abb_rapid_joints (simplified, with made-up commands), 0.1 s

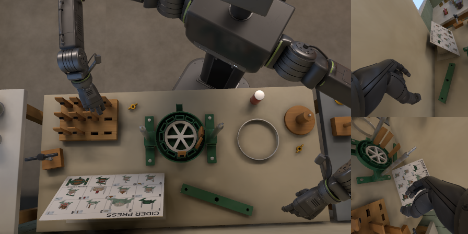R joints 110 81 -112 117 102 -49 -36, 462 -293 1030, 17 -10 -98, 46 89 -1, 28, tips 13 19 105, 20 60 106, 6 60 105, -9 33 55, -18 33 50. L joints 125 98 -103 116 96 -68 1, 431 399 1142, 10 -4 -99, -93 34 -11, 32, tips 13 -9 104, 13 -70 106, 5 -36 62, -9 -34 56, -18 -32 50. Torso joints 748. Base. Camera 550 77 2048, -18 -11 -98, -50 87 0
T_ROB_R: MoveAbsJ [109.6,81.4,-112.2,116.7,101.8,-49.3,-36.0], v10, fine, tool0;
T_ROB_R: g_MoveTo 28.2;
T_ROB_R: Set_thumb [12.6,19.0,104.5];
T_ROB_R: Set_index [19.5,60.0,105.5];
T_ROB_R: Set_middle [5.5,59.6,105.3];
T_ROB_R: Set_ring [-8.5,33.4,55.1];
T_ROB_R: Set_little [-17.7,32.8,49.9];
T_ROB_L: MoveAbsJ [125.1,97.6,-103.2,116.4,95.8,-68.1,0.5], v10, fine, tool0;
T_ROB_L: g_MoveTo 31.6;
T_ROB_L: Set_thumb [12.9,-8.9,104.5];
T_ROB_L: Set_index [13.0,-69.9,105.6];
T_ROB_L: Set_middle [5.5,-36.4,62.3];
T_ROB_L: Set_ring [-8.5,-33.7,55.6];
T_ROB_L: Set_little [-18.0,-32.5,50.3];
Set_torso [748.4];
Set_base [0.0,0.0,0.0];

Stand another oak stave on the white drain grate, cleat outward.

T_ROB_R: MoveAbsJ [103.4,82.2,-115.7,110.3,89.0,-39.3,-22.4], v400, fine, tool0;
T_ROB_R: g_MoveTo 28.3;
T_ROB_R: Set_thumb [12.2,19.5,104.5];
T_ROB_R: Set_index [19.0,59.6,105.0];
T_ROB_R: Set_middle [4.9,59.1,105.0];
T_ROB_R: Set_ring [-8.6,33.5,54.8];
T_ROB_R: Set_little [-18.2,32.8,49.6];
T_ROB_L: g_MoveTo 32.1;
T_ROB_L: Set_thumb [12.9,-8.7,104.6];
T_ROB_L: Set_middle [5.5,-36.6,61.7];
T_ROB_L: Set_ring [-8.6,-33.9,55.4];
T_ROB_L: Set_little [-17.8,-32.5,50.0];
